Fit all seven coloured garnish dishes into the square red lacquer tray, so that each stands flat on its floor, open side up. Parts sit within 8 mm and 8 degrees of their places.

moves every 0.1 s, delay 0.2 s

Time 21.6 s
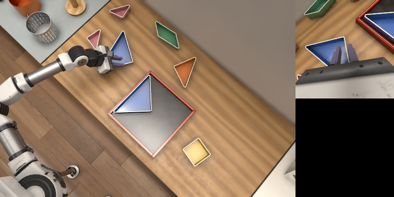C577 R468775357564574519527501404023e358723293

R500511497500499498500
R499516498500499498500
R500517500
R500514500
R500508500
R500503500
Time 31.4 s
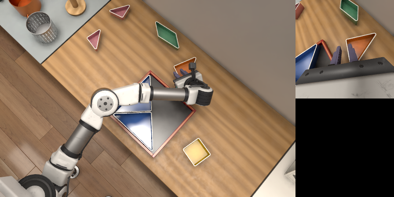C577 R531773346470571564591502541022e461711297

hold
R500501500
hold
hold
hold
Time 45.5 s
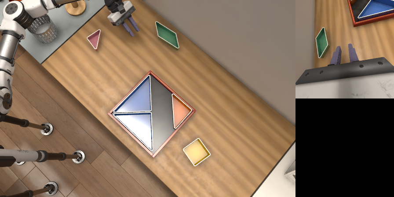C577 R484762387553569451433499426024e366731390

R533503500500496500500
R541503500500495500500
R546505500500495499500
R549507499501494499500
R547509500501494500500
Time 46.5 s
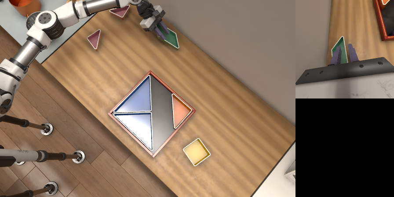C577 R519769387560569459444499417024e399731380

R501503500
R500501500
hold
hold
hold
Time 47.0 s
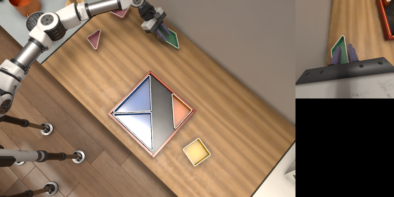C577 R520772387560569459444500417024e401733379

R500503500501500499500
R499508501501501499500
R499518501
R499524501
R500522500
R500514500
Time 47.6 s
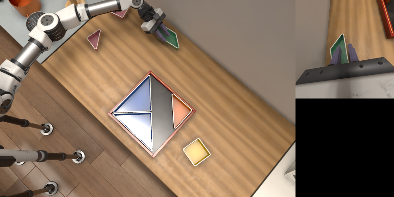C577 R520776388560569460444501417024e400735379

R500508500
R500505500
hold
hold
R500500500500500500476
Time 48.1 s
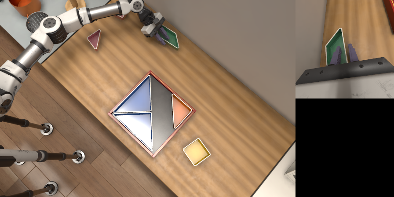C577 R520783388560569459443501418024e400739378

hold
hold
hold
hold
hold
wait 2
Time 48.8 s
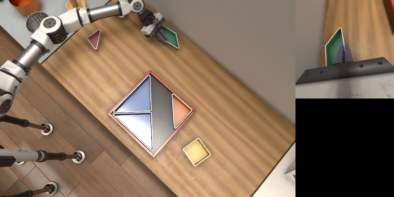C577 R520783388560569459443501418003e400739378

hold
hold
hold
R501499500
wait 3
R500493500
R500485500
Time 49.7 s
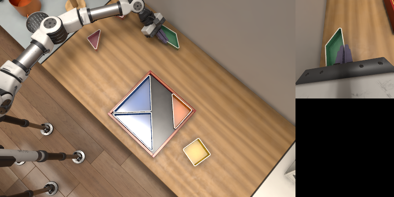C577 R520783388560569459443501418003e401739378

R499474500
R499466498
R498462486501501500500
R496465472501502500500
R494477459500503500500
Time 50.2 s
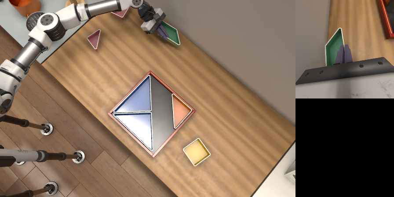C577 R520772387560569459443501418003e400734379

R493489450500503500500
R493497446500503500500
R493498446500503499500e491493505
R493499446500504500500e495492502
R493499446500504500500e500491500
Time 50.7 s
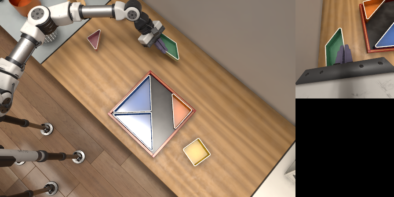C577 R517764363558569457440501420003e393728383

R493500446500503500500
R493500446500503500500
R493500446500503500500
R493502447500503500500
R494505457500503500500
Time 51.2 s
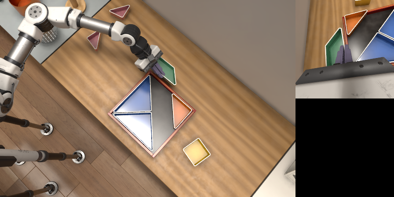C577 R513764334555569454435501424003e393723383

R495508469
R497510481
R499511491500501500500
R500509497
R500506500
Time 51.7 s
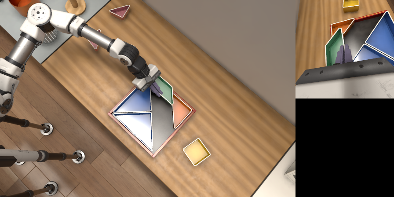C577 R511767317554569452433501426003e397720381

R500503500
hold
hold
hold
R499501500500500499500
R498503500499500499500
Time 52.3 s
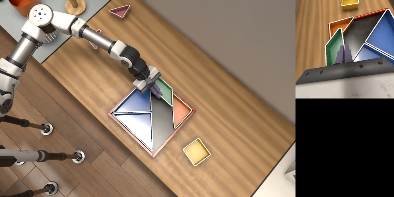C577 R511770316553569452432501427003e397722381

R498505500
R499505500
R500505500
R500505500
R500505500
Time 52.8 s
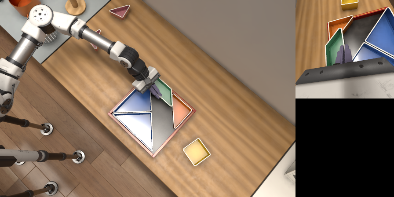C577 R511772316554568451432501427003e397723381

R500505500
R500506500
R500506500
R500506500
R500505500
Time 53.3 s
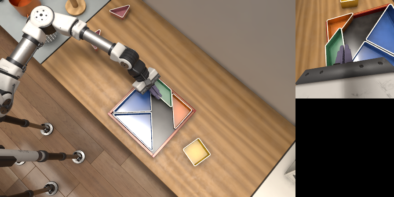C577 R511775316554568451432501427003e397725381

R500505500
R500505500
R500506500
R500506500
R500505500
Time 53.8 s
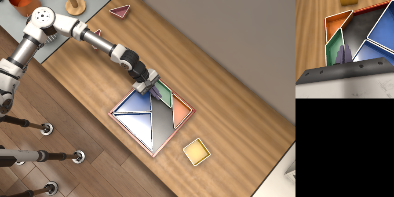C577 R511778316554568451432501427003e397726381

R500505501
R500504501
R500503500
hold
hold
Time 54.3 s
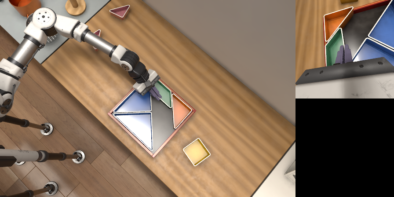C577 R511781316554568451432501426003e397728381

R500500500
hold
hold
hold
R500500500500500500511
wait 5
R500498500
R500492500
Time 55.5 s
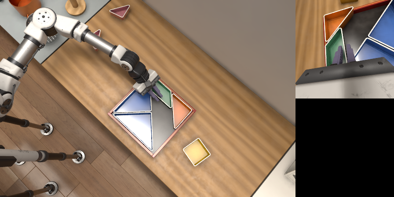C577 R511781316554568451432501427014e397728381

R499484501
R497474506500497500500
R494471515500492500500
R489478532500484500500
R484488545500478500503
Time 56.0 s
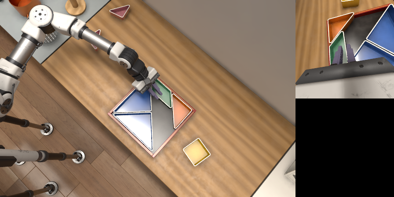C577 R510773318555568453435501424014e396724382

R480496552500474500500
R479499553500473500504
R480499553500473500500e468477503
R480499554500473500500e468497507
R480499555500473500500e470506508
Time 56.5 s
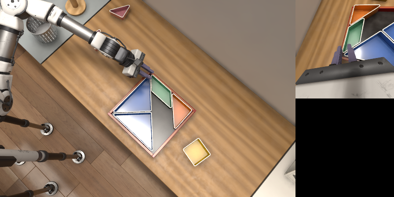C577 R500768342570569479471501404018e380704384

R479499555500473500500e475504505
R479499554500473500500e477503504
R479499554500473500503e481503503
R479500553500473500500e485503502
R478500553500473501504
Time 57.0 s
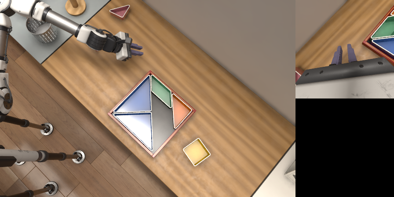C577 R489768370571569514518500402018e365704387

R478500553500473501500
R478499553500473500500
R478499553501473500500e498499500
R478500553501473500500e503497499
R479502553500474501503
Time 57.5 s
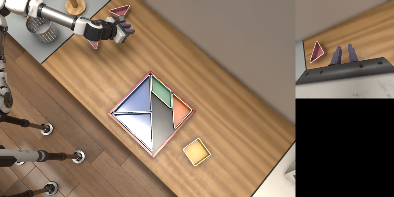C577 R477767398556569545562500422022e358706388

R482506550500477501500
R490511540500483500500
R497515528500490500500
R501515516500495500500
R502510508
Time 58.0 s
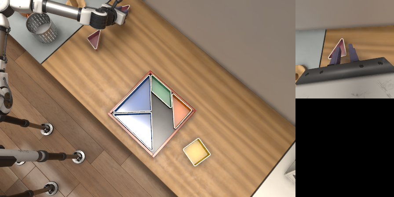C577 R469771423534569563587501451025e361707388

R502505503
R501503502
hold
hold
hold
